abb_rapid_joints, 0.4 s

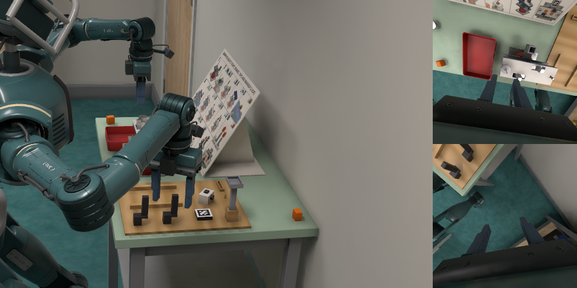R joints 98 70 -77 119 -77 106 -8, 367 -302 187, 0 0 -100, 86 -51 0, 64. L joints 110 70 -91 119 -76 102 -131, 370 303 188, 1 1 -100, -2 -100 -1, 33. Torso joints 319. Base. Camera 125 -1615 930, 22 88 -41, 97 -21 7
T_ROB_R: MoveAbsJ [97.6,70.0,-77.0,119.1,-77.3,106.2,-8.3], vmax, fine, tool0;
T_ROB_R: g_MoveTo 63.5;
T_ROB_L: MoveAbsJ [109.8,70.3,-90.9,119.0,-75.9,102.1,-131.3], vmax, fine, tool0;
T_ROB_L: g_MoveTo 33.4;
Set_torso [319.2];
Set_base [0.0,0.0,0.0];

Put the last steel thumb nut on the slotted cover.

T_ROB_R: g_MoveTo 62.9;
T_ROB_L: MoveAbsJ [109.7,70.5,-90.9,118.9,-76.0,102.2,-131.1], vmax, fine, tool0;
T_ROB_L: g_MoveTo 41.4;
